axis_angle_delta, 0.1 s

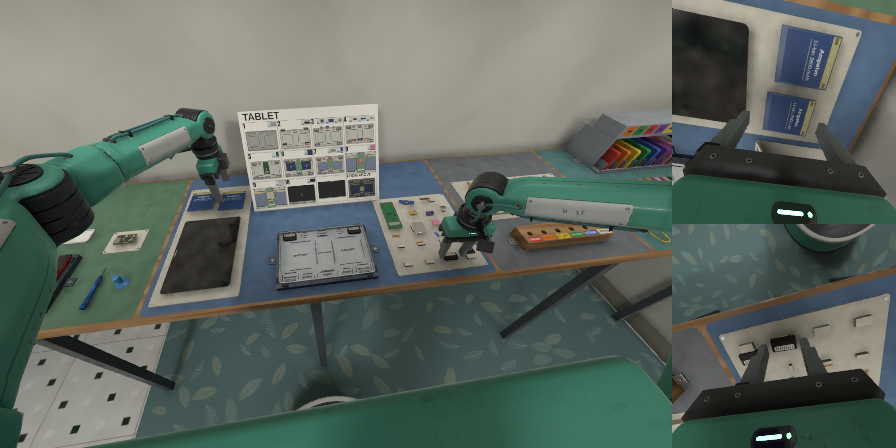R 484 -381 22, 0 0 -100, 7 100 0, 46. L 796 258 65, -1 0 -100, 100 -1 -1, 98. Base. Camera 132 -12 573, 67 -10 -74, -14 -99 0

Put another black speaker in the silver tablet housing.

right position: 0.0 0.0 -0.6
left position: 0.0 0.0 0.0
base: 0.0 0.0 0.0
